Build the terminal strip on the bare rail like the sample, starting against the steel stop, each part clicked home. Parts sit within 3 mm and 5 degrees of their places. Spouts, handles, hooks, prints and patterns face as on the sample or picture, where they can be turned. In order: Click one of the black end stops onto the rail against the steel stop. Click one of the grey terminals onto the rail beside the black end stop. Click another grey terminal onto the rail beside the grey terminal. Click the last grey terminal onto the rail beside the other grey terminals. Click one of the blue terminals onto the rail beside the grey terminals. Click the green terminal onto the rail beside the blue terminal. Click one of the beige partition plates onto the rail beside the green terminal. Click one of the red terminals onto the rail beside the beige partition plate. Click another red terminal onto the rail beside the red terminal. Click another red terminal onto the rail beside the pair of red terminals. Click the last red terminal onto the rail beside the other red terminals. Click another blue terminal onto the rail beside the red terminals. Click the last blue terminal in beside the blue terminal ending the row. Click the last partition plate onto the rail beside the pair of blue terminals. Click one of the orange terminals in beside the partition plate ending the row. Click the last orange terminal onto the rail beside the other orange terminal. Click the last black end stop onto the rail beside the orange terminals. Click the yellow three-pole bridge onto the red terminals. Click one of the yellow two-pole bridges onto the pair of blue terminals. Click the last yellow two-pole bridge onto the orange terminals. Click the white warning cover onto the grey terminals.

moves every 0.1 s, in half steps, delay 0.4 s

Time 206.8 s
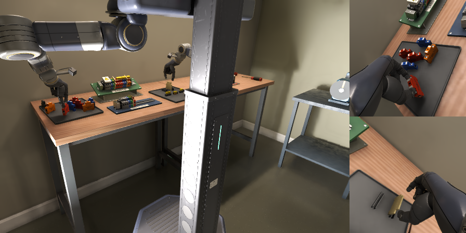C523 R494583616497600503431496572033t515513624i516579625m506544574r490540566l478539560e573555551 L373588485500600503514503401011t515472624i515436625m506456564r490459557l479460552e402512389

L589480552500488500500t502488497i502511497r500499500e482440547
L589492552501484498500e477482548
L587498551501480498500t501489497i501510497e469514551
L589500552501476498500e461536565
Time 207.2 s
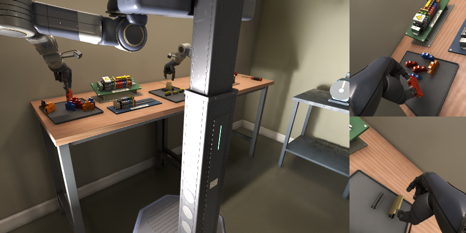C523 R494583615497600503431496572033t515513624i516579625m506544574r490540566l478539560e573555551 L381570490499600503518503402011t515472624i515436625m506455563r490458556l478459551e402498389

L591498556501472498500e455548586
L592498557500470500500e454552613
L594498558502470501500e462546637
Re502494504 L594498558502470501500e478538659
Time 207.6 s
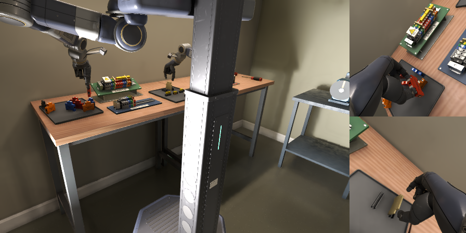C523 R494583616497600503431496572033t515513624i516579625m506544574r490540566l478539560e573556551 L400569501499600503529503404012t515472624i515436625m506455563r490457556l478459551e397492399

L595498557500474500500e498532669
L595498557500478500500t501488497i502511497e516526665
L590502553500482500500e534522654
L581508546500488500500e544516628
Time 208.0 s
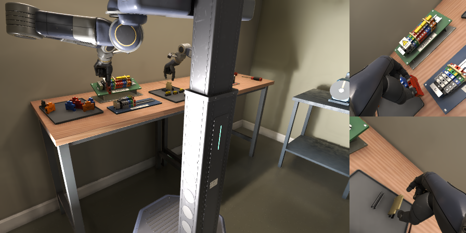C523 R494583616497600503431496572033t515513624i516579625m506544574r490540566l478539560e573556551 L420569514498600503549503413011t515472624i515436625m506455563r490457556l478459551e388502423

L566522535500492500500
L540544520
L517560508
L503564500e508530509
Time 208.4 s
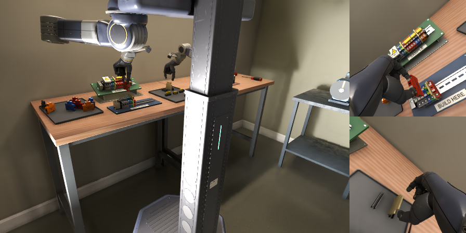C523 R494583616497600503431496572033t515513624i516579625m506544574r490540566l478539560e574555551 L440569527498600503562503422011t515472624i515436625m506455563r490457556l478459551e391508458

L500558497
L500542497
L501524496
L500508497
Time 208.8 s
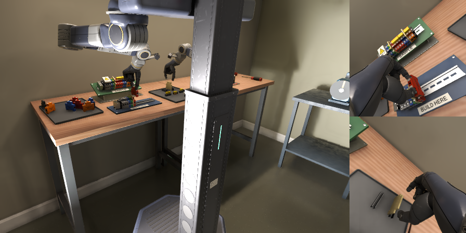C523 R494583616497600503431496572033t515513624i516579625m506544574r490540566l478539560e574555551 L447580531498600502564503423011t515472624i516436625m506455563r490457556l478459551e398515472

hold
hold
hold
hold
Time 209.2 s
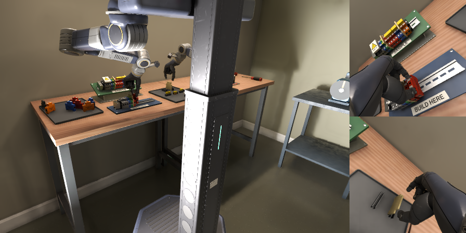C523 R494583616497600503431496572033t515513624i516579625m506544574r490540566l478539560e574555551 L447588531498600502564503423011t515472624i516436625m506455563r490457556l478459551e399519472

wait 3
L495502494500498500500
L493504490
L494506491
L496506495
L498508496
L500510497
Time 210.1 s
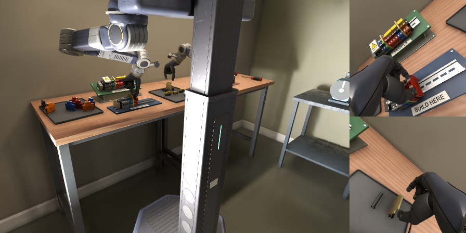C523 R494583616497600503431496572033t515513624i516579625m506544574r490540566l478539560e574555551 L447588531498600502564503423011t515472624i516436625m506455563r490457556l478459551e398519472

L500516497
L500526497498500499500e502508501
L498534496t501487497i501512497e504514501
L496542495t501483495i502517494e504518501
